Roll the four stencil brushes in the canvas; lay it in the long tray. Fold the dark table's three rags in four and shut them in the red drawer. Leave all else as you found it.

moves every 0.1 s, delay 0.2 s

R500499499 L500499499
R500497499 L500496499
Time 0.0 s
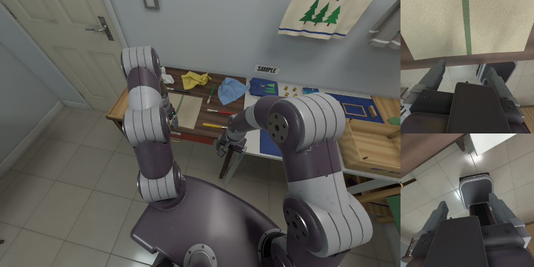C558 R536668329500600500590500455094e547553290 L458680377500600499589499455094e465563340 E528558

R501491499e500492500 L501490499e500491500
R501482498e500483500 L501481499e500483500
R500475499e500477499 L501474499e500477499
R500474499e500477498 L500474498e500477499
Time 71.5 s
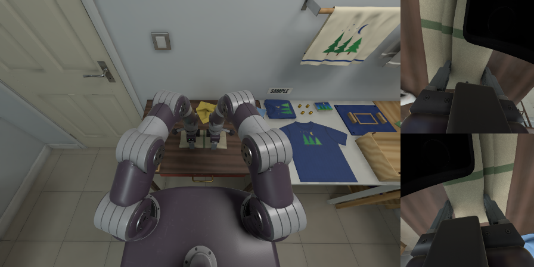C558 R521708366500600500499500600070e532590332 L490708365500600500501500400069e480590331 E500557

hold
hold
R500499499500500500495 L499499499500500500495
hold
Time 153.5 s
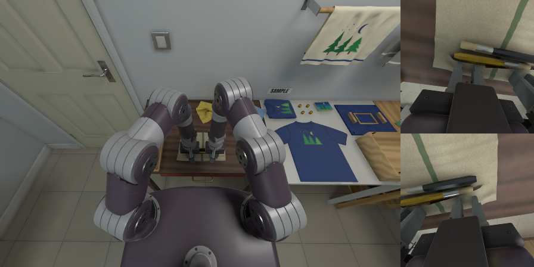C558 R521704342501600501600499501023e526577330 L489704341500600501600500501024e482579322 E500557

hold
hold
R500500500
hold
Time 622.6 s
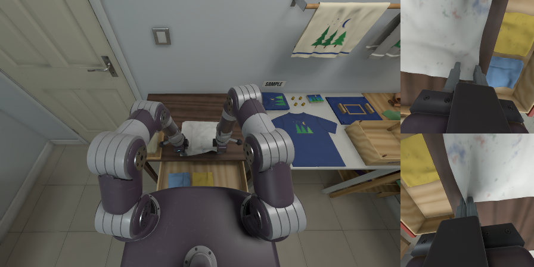C558 R530710352500600499498501600005e535585333 L480712350520598501503500400031e465591322 E500557

L500502499
hold
hold
L500502499500500499500
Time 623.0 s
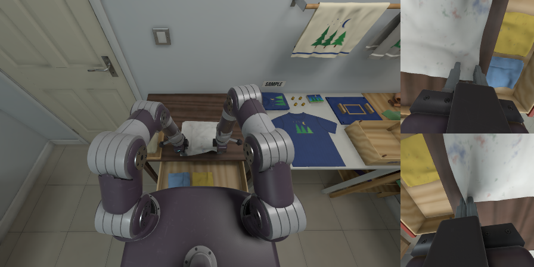C558 R530710352500600499498501600005e535585333 L480712351520598501503500400031e465592322 E500557

hold
L500501499500500500492
hold
hold
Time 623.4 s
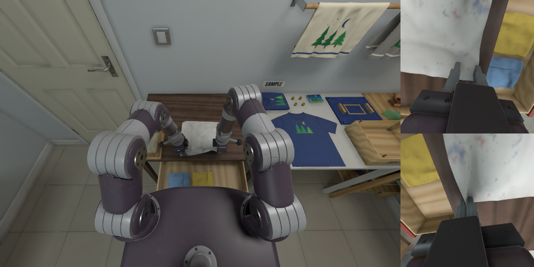C558 R530710352500600499498501600005e535585333 L480712351521598500503500400031e465592322 E500557

L500501500501500500503
L500501500501500500497
hold
L500502499
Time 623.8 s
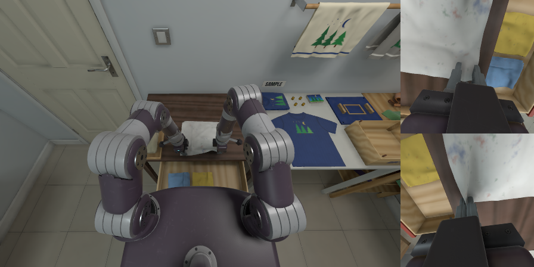C558 R530710352500600499498501600005e535585333 L480712351521598501503500400026e465592322 E500557

hold
L500501499500500499495
hold
hold
hold
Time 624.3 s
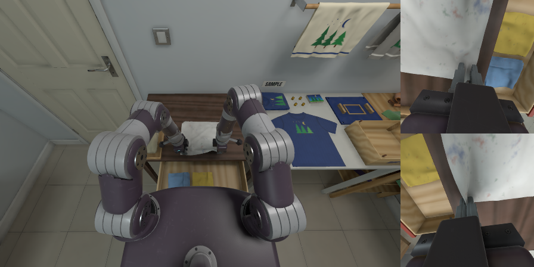C558 R530710352500600499498501600005e535585333 L480712351521598500502500400016e465592322 E500557

L500502500500500500496
hold
L500501499
hold
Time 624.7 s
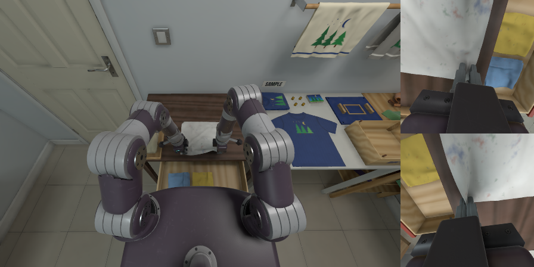C558 R530710352500600499498501600005e535585333 L480712351521598500502500400012e465592322 E500557

L500501499501500500497
L500502499501500500505
hold
L500501500
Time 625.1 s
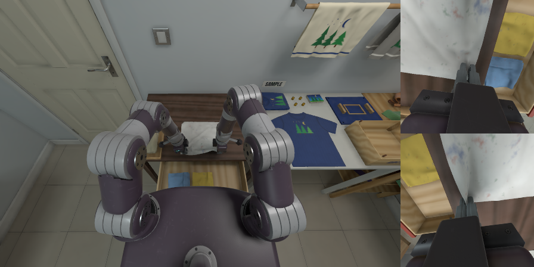C558 R530710352500600499498501600005e535585333 L480712350521598501503500400007e465592322 E500557

L500501500500500500495
hold
L500502499
hold
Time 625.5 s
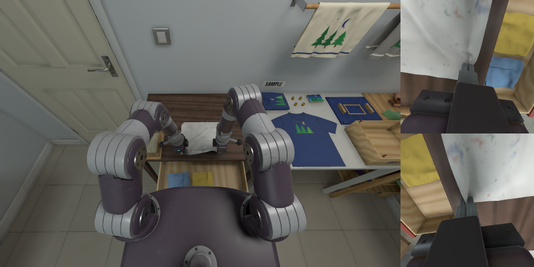C558 R530710352500600499498501600005e535585333 L480712351521598501502500400002e465592322 E500557

L500501499
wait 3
R500496499501500500500 L500497499
R500492498502500501500 L500492499501500500500
R500486497503500502500 L499484499502500500500
R501480496503500502500 L499477498502500500500
R501474496503500503500 L498471497502501500500
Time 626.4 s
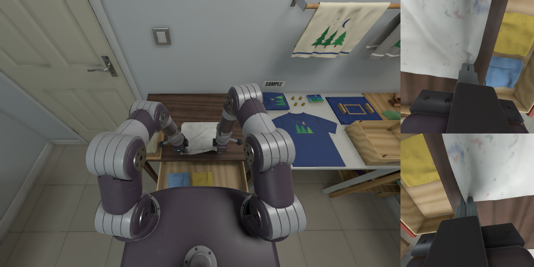C558 R530708352499600501498499600005e536583332 L480711350521598501502501400002e465590321 E500557

R500471497503500503500 L498468497503501500500
R500468497503500503500 L499466497503500500500
R500466497503499503500 L499464497503500500500
R500464497503499503500 L499463497503500499500
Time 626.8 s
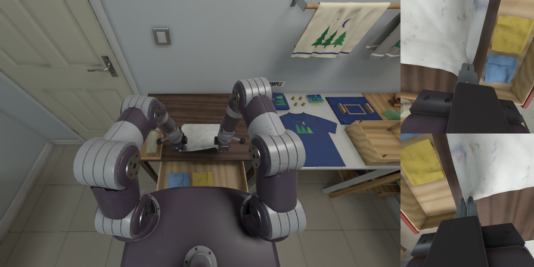C558 R531700351496600505498495600005e538574328 L480701350521598504502504400002e464580316 E500557

R500464496503500502500 L499463497503500499500
R500464497503500502500 L499463496502500499500
R500465497502500502500 L499464496502500500500
R500467497502500502500 L499466497502500500500
